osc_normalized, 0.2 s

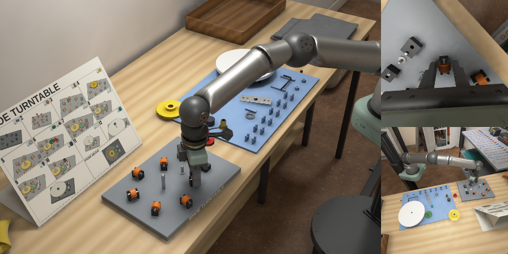R 747 -56 46, 0 0 -100, 32 95 0, 31. Base. Camera 1254 827 1003, -39 -69 -61, -87 50 -1

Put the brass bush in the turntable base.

[-0.003, -0.006, 0.068, -0.003, -0.006, 0.007, 0.43, 0.000, 0.000, 0.000]
